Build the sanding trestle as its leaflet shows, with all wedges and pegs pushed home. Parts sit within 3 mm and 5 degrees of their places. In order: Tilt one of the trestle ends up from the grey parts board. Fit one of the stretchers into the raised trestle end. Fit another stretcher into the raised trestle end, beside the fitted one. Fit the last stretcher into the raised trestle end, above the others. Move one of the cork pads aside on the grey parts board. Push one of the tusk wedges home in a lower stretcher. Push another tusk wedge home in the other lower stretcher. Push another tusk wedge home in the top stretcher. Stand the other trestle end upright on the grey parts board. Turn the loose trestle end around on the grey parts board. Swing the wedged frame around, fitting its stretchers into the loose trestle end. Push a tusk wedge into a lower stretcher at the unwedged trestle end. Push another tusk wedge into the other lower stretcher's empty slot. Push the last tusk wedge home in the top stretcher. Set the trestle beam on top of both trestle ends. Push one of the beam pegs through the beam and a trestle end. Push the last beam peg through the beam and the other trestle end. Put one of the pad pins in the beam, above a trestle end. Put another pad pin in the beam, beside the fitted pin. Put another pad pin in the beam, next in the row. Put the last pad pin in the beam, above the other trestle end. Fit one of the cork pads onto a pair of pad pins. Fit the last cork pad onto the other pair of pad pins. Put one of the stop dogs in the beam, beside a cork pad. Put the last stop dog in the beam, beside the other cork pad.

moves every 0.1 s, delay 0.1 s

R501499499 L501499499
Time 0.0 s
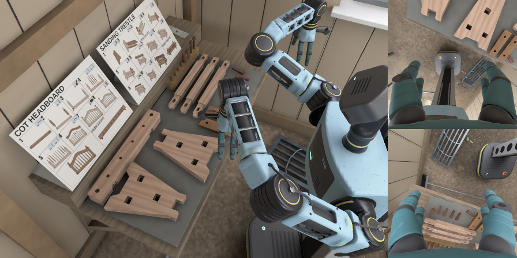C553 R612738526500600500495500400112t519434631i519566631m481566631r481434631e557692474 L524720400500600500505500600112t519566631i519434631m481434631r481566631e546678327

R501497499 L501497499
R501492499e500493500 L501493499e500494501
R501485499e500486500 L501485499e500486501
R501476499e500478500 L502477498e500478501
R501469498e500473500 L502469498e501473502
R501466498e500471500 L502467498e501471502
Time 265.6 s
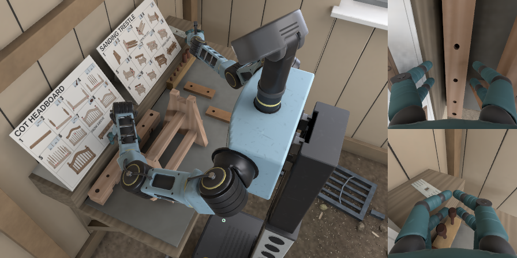C553 R499766595492537592600500508001t519492631i519509631m481514629r481486629e543728481 L429776434484598507589518458072t519544631i519456631m481456631r481544631e462712358

Le484460506
Le488460508
Le492458511
Le496458515
Le500458519
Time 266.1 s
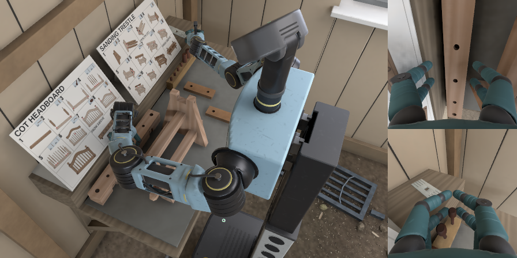C553 R499766595492537592600500508001t519492631i519509631m481514629r481486629e543727481 L429776434484598508589518458072t519544631i519456631m481456631r481544631e456697359

L499498497e503463521
Le507465523
L498498497500499500500e510469522
Le509480518
hold
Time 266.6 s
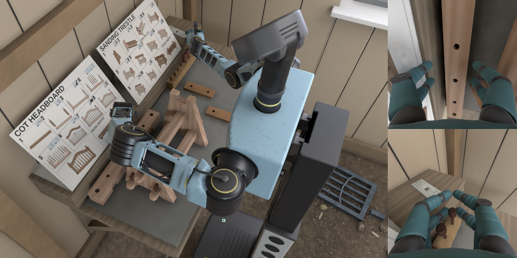C553 R499766595492537592600500508001t519492631i519509631m481514629r481486629e543728481 L429776434484598508589518458072t519544631i519456631m481456631r481544631e458680368

hold
hold
L501499498
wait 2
L502510498
L502521498e502524500
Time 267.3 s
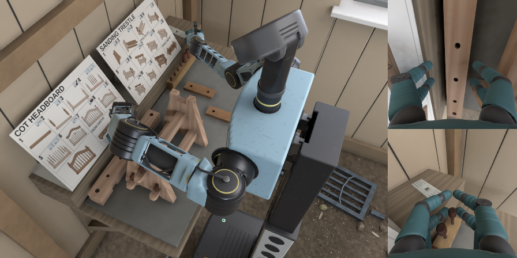C553 R498766595492537592600500508001t519492631i519509631m481514629r481486629e543728481 L429776434484598507589517458072t519544631i519456631m481456631r481544631e458679369

L502529498e504532502
L501531498e505536500
L501531498e507536501
L501529498e508535501
L500521498
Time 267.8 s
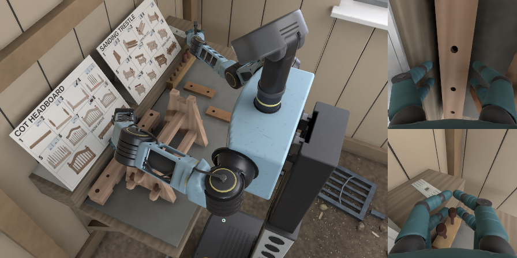C553 R499766595492537592600500508001t519492631i519509631m481514629r481486629e543728481 L429787434485599507589517458071t519544631i519457631m481457631r481544631e460692369

L500512498
Li500498500
hold
hold
hold
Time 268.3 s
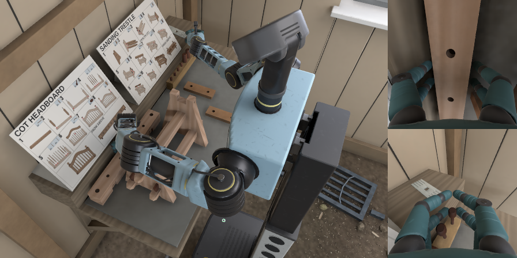C553 R499766595492537592600500508001t519492631i519509631m481514629r481486629e543728481 L429791434484598508589518458072t519544631i519456631m481456631r481544631e461695369

Lt500495500i500504500m500505500r500494500
hold
Lt500495500i500505500
Lt500495500i500505500m500505500r500495500
Lt500495500i500505500m500505500r500495500
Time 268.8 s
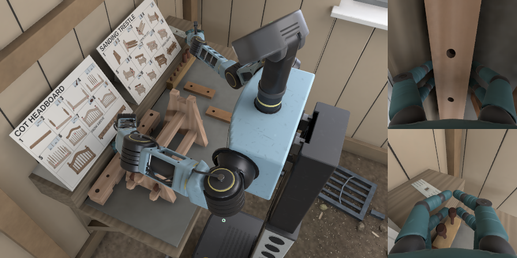C553 R499766595492537592600500508001t519492631i519509631m481514629r481486629e543728481 L429791434483598508589518458061t519538631i519461631m481461631r481538631e461695369

Lt500495500i500505500m500505500r500495500
Lt500501500i500505500m500505500r500500501
Lt500501500i500505500m500505500
Li500505500m500505500
Li500501500m500499500
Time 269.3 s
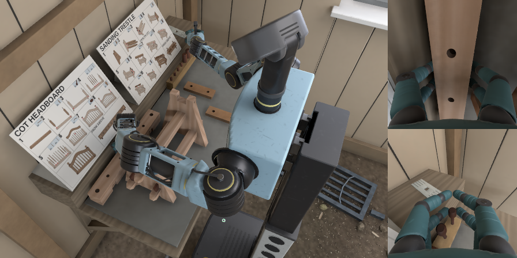C553 R498766595492537592600500508001t519492631i519509631m481514629r481486629e543728481 L429791434484598507589517459056t519538631i519467631m481466631r481538632e461695369

Lt500487498i500518496m500518496r500480496
Lt500474494i500536487m500536487r500461488
Lt500465488i500548475m500548475r500450477
Lt500467489
L501489498r500452478
L500471498e489486490
L501452499e485470486
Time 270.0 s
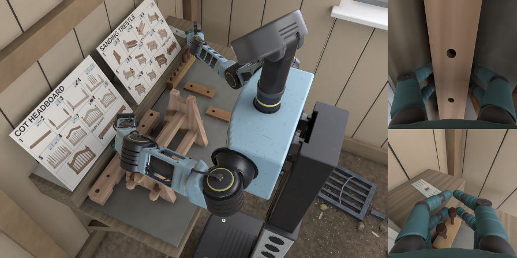C553 R498766595492537592600500508001t519492631i519509631m481513629r481486629e543728481 L429791434485599507589517458050t519535630i519469631m481469631r481535631e461695369

L504438500
L510428502
L516424503
L521422505
L524422506500501500500e498455492
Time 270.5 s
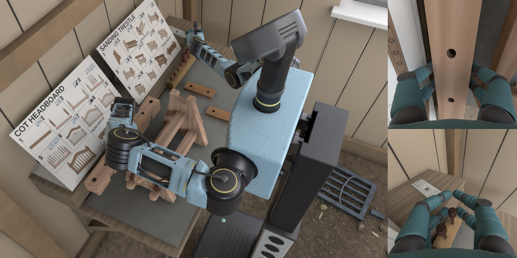C553 R498766595492537592600500508001t519492631i519509631m481514629r481486629e543727481 L432768435484598508589518459050t519535630i519469631m481469631r481535631e455681363

L526423506e502456496
L527423506e505457497
L527423506e507461498
L528423506e509463499
L532428503e510465498
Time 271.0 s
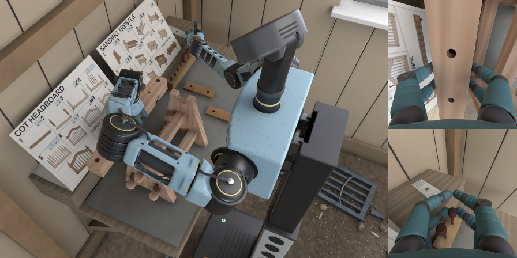C553 R498766595492537592600500508001t519492631i519509631m481514629r481486629e543728481 L442736438484598508589518458050t519535630i519469631m481469631r481535631e456661359

L540436498500501500500e510467495
L548452490e509470492
L553469482e507475490
L555485476e505480489
L555496474e504484491
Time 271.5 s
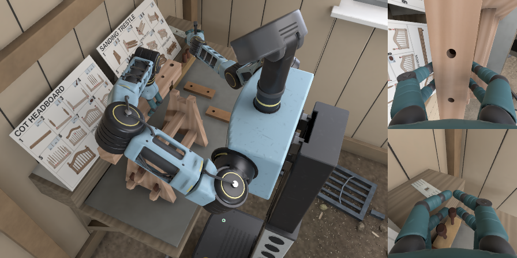C553 R499766595492537592600500508001t519492631i519509631m481514629r481486629e543728481 L459720435483598508588518457050t519535630i519469631m481469631r481535631e459649356

L546500477e503489494
L532501483e502493497
L518499490
hold
hold
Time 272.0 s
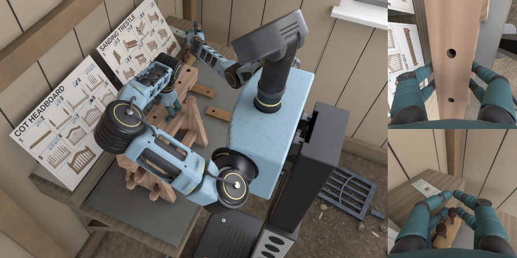C553 R498766595492537592600500508001t519492631i519509631m481514629r481486629e543727481 L471721429484598508588518457050t519535630i519469631m481469631r481535631e459646354

hold
hold
L504501500499500499500
L506506502
L506513503499500498500
L504518502
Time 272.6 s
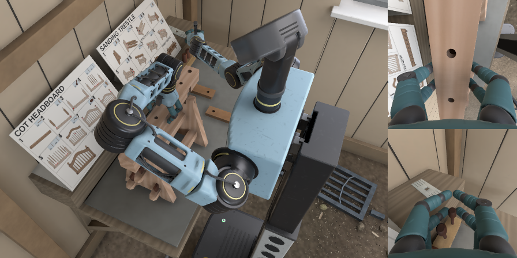C553 R498766595492537592600500508001t519492631i519509631m481514629r481486629e543727481 L472723430485599507589516457050t519535630i519469631m481469631r481535631e459647355

L503521500
L502521498
L502525498
L501528499
L500527499
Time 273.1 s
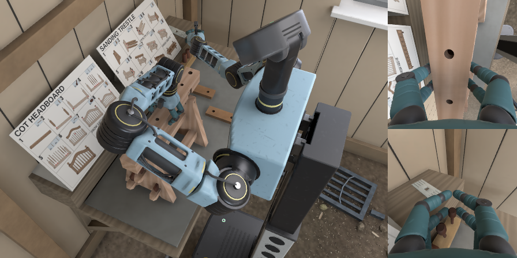C553 R499766594492537592600500508001t519492631i519509631m481513629r481486629e543727481 L473727430486599507589515457049t519531629i519466631m481466631r481531630e459650357

L499523499
hold
L499518499499500501500
hold
hold
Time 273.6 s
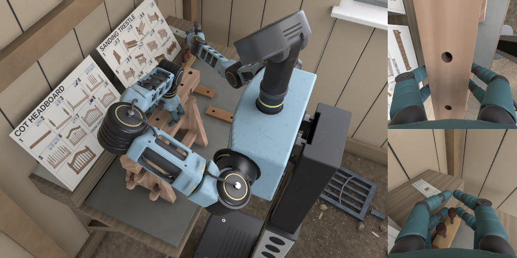C553 R499766594492537592600500508001t519492631i519509631m481513629r481486629e543727481 L473728430487599507589515457049t519531629i519466631m481466631r481531630e458651357

hold
L499510499
L499502499e502498501
L499495499e503495500
L499488499e503492498
L500482498e503491497
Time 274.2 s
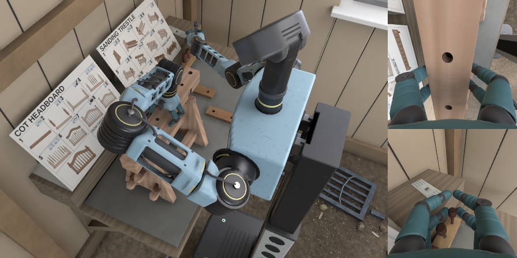C553 R499766595492537592600500508001t519492631i519509631m481513629r481486629e543727481 L473728430487599506589514457049t519532629i519466631m481466631r481532630e459650357

L501477498e503489496
L503479497e502492497
Le502495499
L502492498
hold
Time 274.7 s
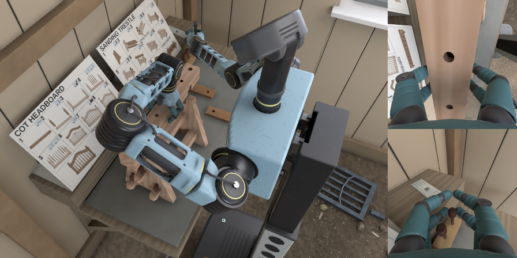C553 R499766595492537592600500508001t519492631i519509631m481513629r481486629e543728481 L473723430486599506589515457049t519532629i519467631m481467631r481532630e459647356

hold
hold
hold
L500502497501500501500
L499507497
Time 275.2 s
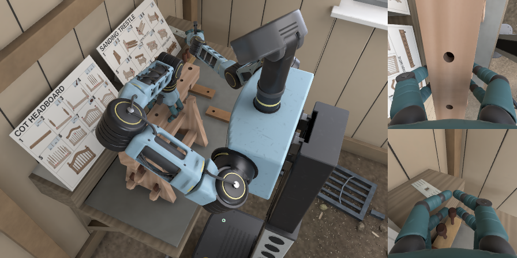C553 R498766595492538592600500508001t519492631i519509631m481513629r481486629e543728481 L473722430486599506589515457049t519532629i519467631m481467631r481532630e460647356

L498511497501501502500
L497513497501501502500
L498516497
L500519498
L501521498
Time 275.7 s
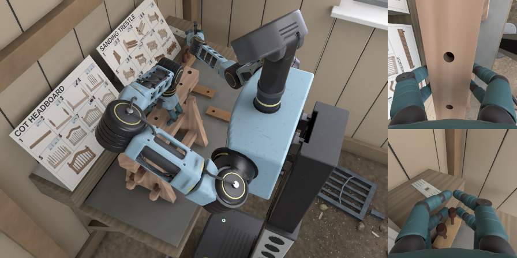C553 R498766595492537592600500508001t519492631i519509631m481513629r481486629e543728481 L472728430484598507588518456049t519532629i519467631m481467631r481532630e459649356

L501523498e499509508
L501527498500500500500e499511509
L500529498e499512509
L500527498t500473492r500457481e499511508
Le499509506
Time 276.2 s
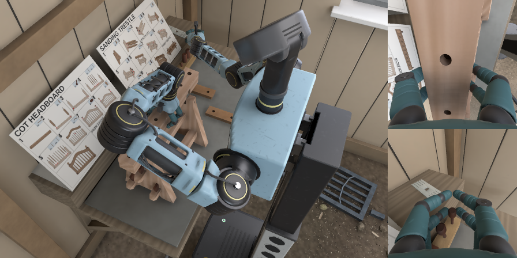C553 R499766595492537592600500508001t519492631i519509631m481513629r481486629e543727481 L472731430483598508588518457049t519531629i519466631m481465631r481531629e459651358

hold
hold
hold
hold
hold
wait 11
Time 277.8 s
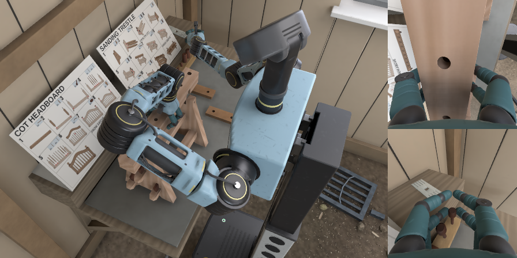C553 R499766595492537592600500508001t519492631i519509631m481513629r481486629e543727481 L472732430484598508588518457049t519531629i519465631m481465631r481531629e458651358

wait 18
L501509498
L501501498
L502495498
L503490497500500499500
L504488495499500497500
L504487493499500496500t500471491i500549477m500548477r500455479
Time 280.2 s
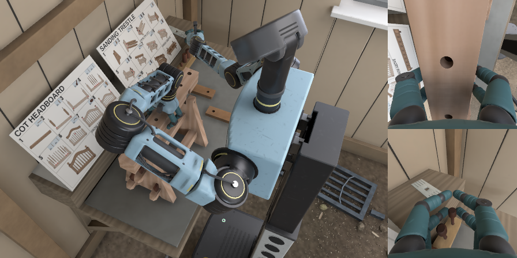C553 R498766595492538592600500508001t519492631i519509631m481513629r481486629e543727481 L472731430485599507588517457049t519532629i519467631m481467631r481533630e458651357

L504490494498500496500
L502494495
hold
hold
hold
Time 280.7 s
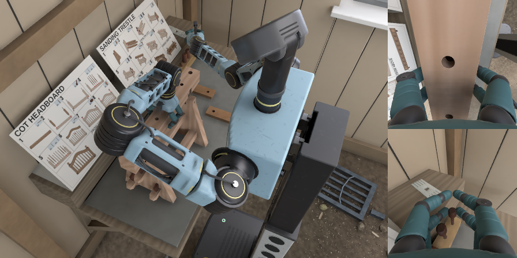C553 R498766595492538592600500508001t519492631i519509631m481513629r481486629e543727481 L473729429489599505589513456049t519533630i519468631m481467631r481533630e458651356

hold
hold
hold
hold
hold
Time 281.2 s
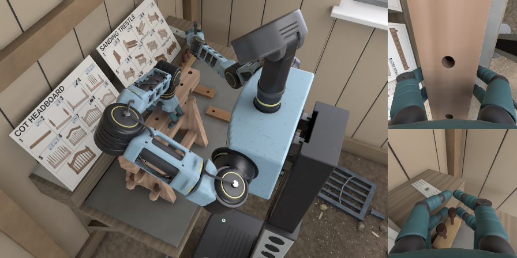C553 R498766595492537592600500508001t519492631i519509631m481513629r481486629e543727481 L473729429489599505589513456049t519533630i519468631m481467631r481533630e458651356

L501498498
L500500498500501499500
L499502498500501498500
L498504498e499504501
L499505498e500503502
L500505498e500503503
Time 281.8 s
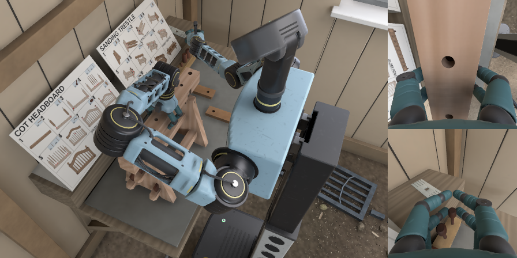C553 R498766595492537592600500508001t519492631i519509631m481513629r481486629e543728481 L472730429490599505589511456049t519533630i519468631m481467631r481533630e457652355

L501505498e500503503
L502505498e499505503
L501505498e500504504
L501505498e500504504
L501505498e500504504
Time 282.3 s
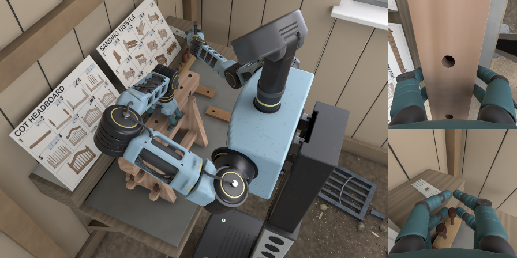C553 R499766595492538592600500508001t519492631i519509631m481513629r481486629e543728481 L472733429491599505589511455049t519533630i519468631m481467631r481533630e457653356

L501505498e500504504
L501505498e500504503
L501505498e500504503
L501505498e500504503
L501505498e499504502
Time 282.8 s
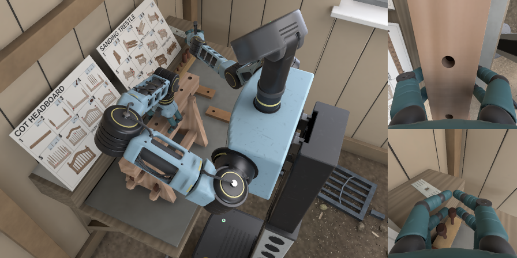C553 R498766595492538592600500508001t519492631i519509631m481513629r481486629e543728481 L472737429491599505589511455049t519533630i519468631m481468631r481533630e457654357

L501505498e499505503
L501505498e499504502
L501504498e500503503
Le500502502
hold
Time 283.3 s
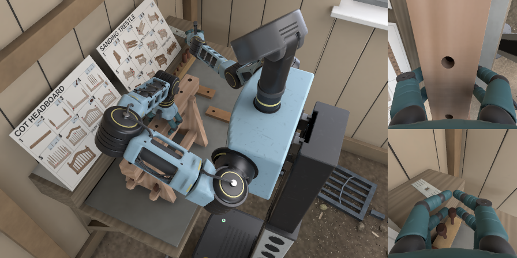C553 R498766595492537592600500508001t519492631i519509631m481513629r481486629e543728481 L472739429491599506589511455049t519533630i519468631m481467631r481533630e457655358

hold
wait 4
L501496498500500500500t500469490i500547478m500547478r500454478
hold
hold
hold
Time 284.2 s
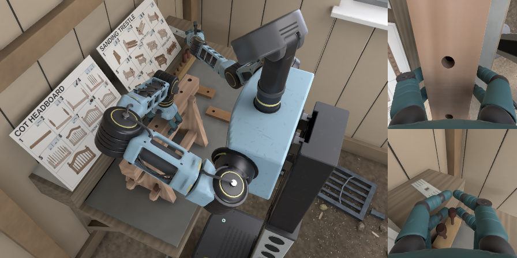C553 R498766595492537592600500508001t519492631i519509631m481513629r481486629e543728481 L472739429492600505589510455049t519533630i519468631m481467631r481533630e456656357

hold
L501496498500500500500
hold
hold
R501484498 L501500498t500478494i500535488m500535488r500465488
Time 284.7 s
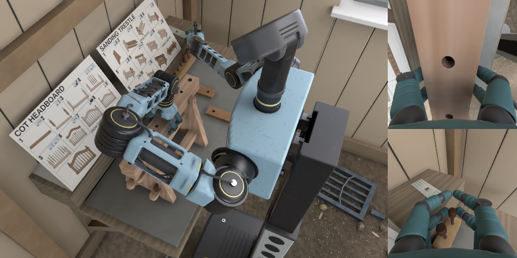C553 R498766595492537592600500508001t519492631i519509631m481513629r481486629e543728481 L472739429492600505589510455049t519533630i519468631m481467631r481533630e456655357

R501469498 Lt500493499i500511498m500511498r500489498
R501456497 Lt500501500i500499500m500499500r500501500
R501452496501500499500 Lt500503500i500497500m500497500r500503500
R501451493504498497500 Lt500505500i500495500m500495500r500505500
R502452488507496494500 Lt500511501i500490500m500490500r500510500
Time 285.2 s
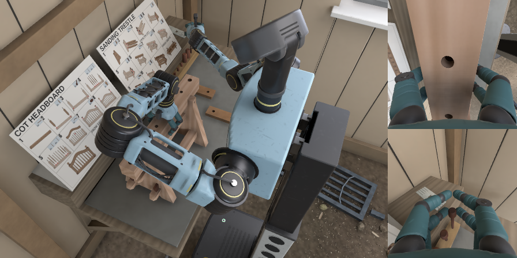C553 R498754595492537592600500508001t519492631i519509631m481513629r481486629e544729479 L472739429491600505589510455055t519536630i519464631m481464631r481535630e456656357

R503457481511494491500 Lt500508501
R503462475515492488500 L501496498i500494500m500495500r500506500
R503467471518490486500 L503478497500500501500i500498500
R503470469519489484500 L504458495
R503471468520489484500 L504442487
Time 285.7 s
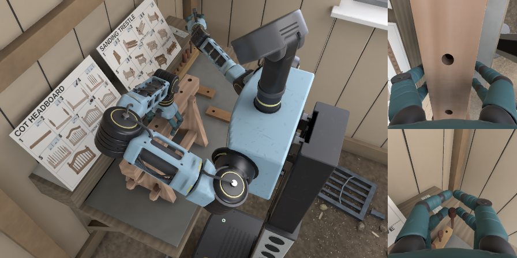C553 R499738586486521597597482518001t519492631i519509631m481513629r481486629e554736473 L472734429491599505589510455072t519544631i519456631m481456631r481544631e457653356

R504471468520489484500 L501438477e502472469
R504471467520489484500 L494450459e498477453
R503471465520489485500 L486465444e495484440
R502471459521487486500 L480479432e494494429
R502472453522486489500 L478486426e497501423
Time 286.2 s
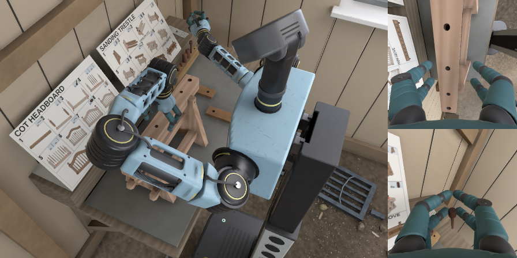C553 R500726574474500597587457523001t519492631i519509631m481513629r481486629e569740468 L470716414490599506589511455072t519544631i519456631m481456631r481544631e456645338

R502474445522484493500 L477489424e502507420
R503476439521483496500 L478490424e508512419
R502478433520481500500 L478490424499500499500e514518419
R502480429520480502500e523507445 L478491424e520524420
R501482427519480504500e532499456 L477491424e526530423
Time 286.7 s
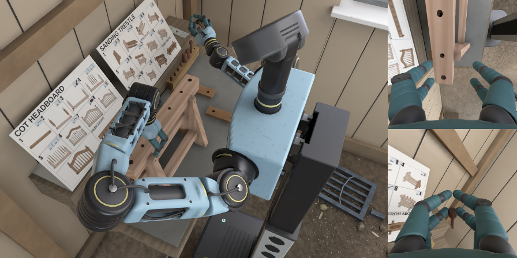C553 R501716550453477585579446529001t519492631i519509631m481513629r481486629e583743454 L460712385490599507589511455072t519544631i519456631m481456631r481544631e459650305

R500484426518479504500 L477492424e532536428
R499485425517479504500 L478492425
R499484424517477505500 L479491426
R499484423518477506500 L479491426
R498485423518477506500 L478491426
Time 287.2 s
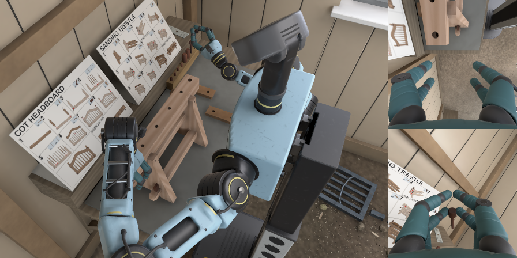C553 R500710524437459566574443535001t519492631i519509631m481513629r481486629e599737450 L452708359491599507589511455072t519544631i519456631m481456631r481544631e470663283

R498485423518477506500 L477491425
R498485424518477506500 L479492428
R499484424517477506500 L485494446
R499484425517477506500e511473529
R500484426517477506500 L498499486
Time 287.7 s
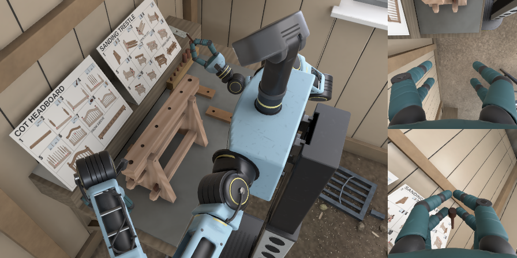C553 R500704494426442535568439542000t519492631i519509631m481513629r481486629e613723459 L443705333490599507589511455072t519544631i519456631m481456631r481544631e485679270

R500485427518477506500 L500500496499500500500
R500486426518478506500 L500500499
R500488425518478505500
R501494423516479504500
R502500423515480502500
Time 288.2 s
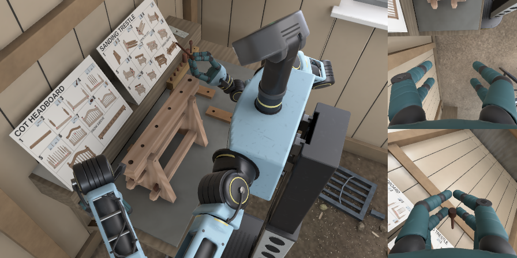C553 R499697462427432497559434546000t519492631i519509631m481513629r481486629e613716470 L443705331491599505589511455072t519544631i519456631m481456631r481544631e487681270

R503510424513482500500
R504518425511484499500
R506526427510486497500
R507532429508488496500
R507536430508489495500
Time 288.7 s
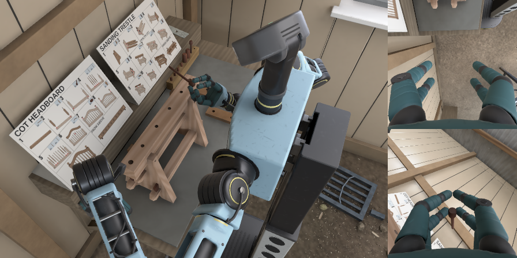C553 R500702436429434476551428548000t519492631i519509631m481513629r481486629e610719472 L443705331491599505589511455072t519544631i519456631m481456631r481544631e487681270

R507538430507489494500
R508539430507489494500
R508540431506490494500
R508540431506490494500
R508539431506490494500
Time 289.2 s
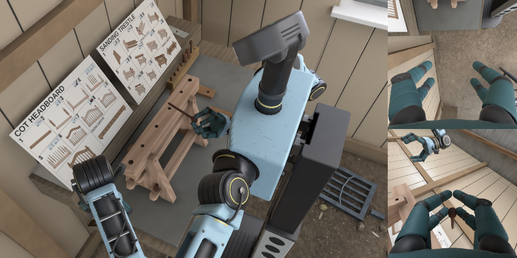C553 R503717409428441463540422548000t519492631i519509631m481513629r481486629e607726465 L443705331491599505589511455072t519544631i519456631m481456631r481544631e487681270

R508539430507489494500
R508539430507489494500
R508540431507490493500
R506538434506490493500
R498531450505492495500
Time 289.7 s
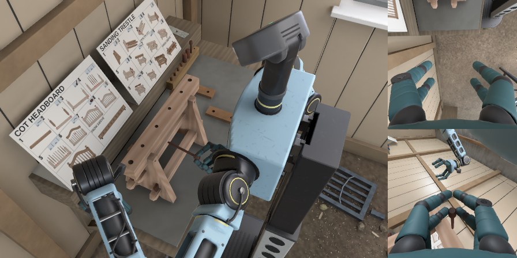C553 R505733380429450450528416546000t519492631i519509631m481513629r481486629e601736452 L443705331491599505589511455072t519544631i519456631m481456631r481544631e487681270

R489522469504493496500
R487514486
R490508495
hold
hold
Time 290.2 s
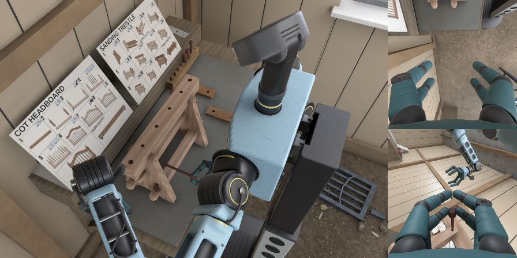C553 R502738372431453445522414545000t519492631i519509631m481513629r481486629e595739449 L443705331491599505589511455072t519544631i519456631m481456631r481544631e487681270

hold
hold
hold
hold
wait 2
R501501502 L501499502
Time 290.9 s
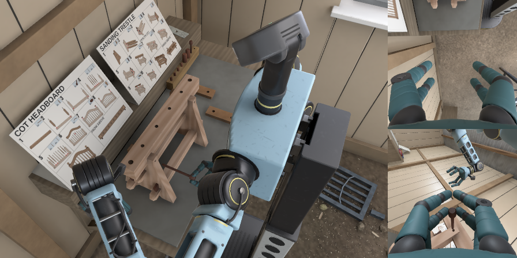C553 R502739372431454444522413545000t519492631i519509631m481513629r481486629e595739449 L443705331491599505589511455072t519544631i519456631m481456631r481544631e487681270

L501498503
hold
R501500502
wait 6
R498499502
R495498503500501500500
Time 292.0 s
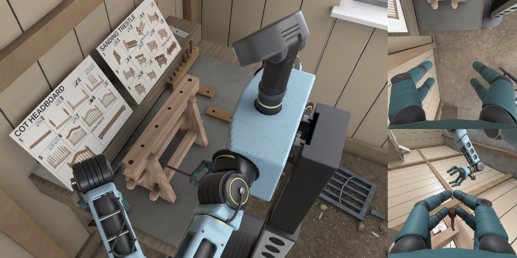C553 R502739372431454444522413545000t519492631i519509631m481513629r481486629e595739450 L443705331491599506589511455072t519544631i519456631m481456631r481544631e486680270

R492497505
R491497505
R490498506
R490498506
R490499506
